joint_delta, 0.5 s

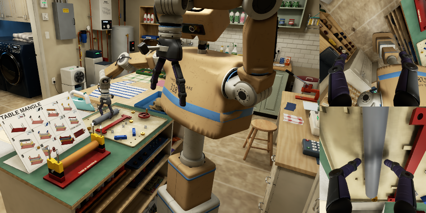R joints 65 74 -122 44 -41 30 -43, 202 -720 31, 0 0 -100, -49 87 0, 57, tips 0 -37 146, 0 36 146. L joints 165 10 -142 91 -69 72 -122, 340 230 521, 0 0 -100, 0 -100 0, 126, tips 0 75 146, 0 -74 147. Torso joints 686. Base. Camera 684 732 725, -50 -78 -38, -85 53 4

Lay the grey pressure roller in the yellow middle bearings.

R498497499495502504501467t500514498i500483498
